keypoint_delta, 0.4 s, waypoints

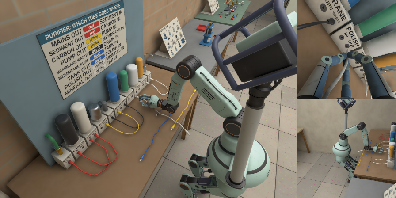R -50 913 986, -85 19 49, 35 -49 80, 2, tips 0 -7 147, 9 5 147, -9 3 146. Base. Camera 1766, 0 68 73, 100 0 0

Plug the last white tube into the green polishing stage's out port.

R490509505499488504496492496t500502499i485495492m517498491 B500500500
